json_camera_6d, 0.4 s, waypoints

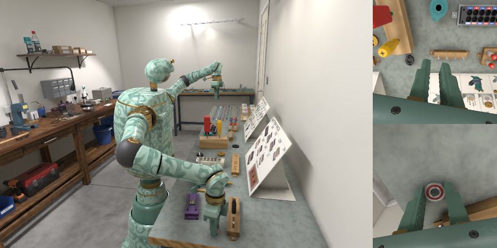R 102 378 786, 3 96 29, 39 -28 88, 27. L 215 -187 1552, 4 95 30, 43 -29 86, 14. Base. Camera 613, -4 -95 -29
{"right": {"position": [0.102, 0.378, 0.786], "rotation": [-0.920, -0.084, 0.383, 0.391, -0.278, 0.877], "gripper": 0.027}, "left": {"position": [0.215, -0.187, 1.552], "rotation": [-0.903, -0.088, 0.421, 0.428, -0.285, 0.858], "gripper": 0.014}, "base": [0.000, 0.000, 0.000]}

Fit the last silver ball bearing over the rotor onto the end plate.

{"right": {"position": [0.102, 0.361, 0.781], "rotation": [-0.920, -0.085, 0.382, 0.390, -0.278, 0.878], "gripper": 0.000}, "left": {"position": [0.215, -0.187, 1.552], "rotation": [-0.903, -0.088, 0.421, 0.428, -0.285, 0.858], "gripper": 0.014}, "base": [0.000, 0.000, 0.000]}
